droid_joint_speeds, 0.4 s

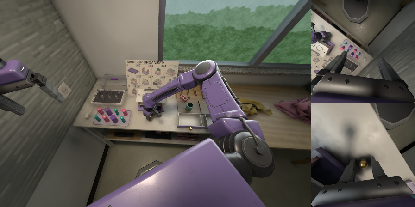R joints 97 29 45 96 -72 -56 46, 476 -162 19, 0 0 -100, -52 86 0, 44. L joints 151 45 56 102 -9 -118 86, 438 208 469, 0 0 -100, 0 100 0, 94. Torso joints 782. Base. Head -26 54. Camera 116 -32 727, 52 -25 -81, -43 -90 0

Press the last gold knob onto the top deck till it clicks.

[0.00, 0.00, 0.00, 0.00, 0.00, 0.00, 0.00, 1.00, 0.00, 0.00, 0.00, 0.00, 0.00, 0.00, 0.00, 0.00, 0.000, 0.000, 0.000, 0.000, 0.00, 0.00]
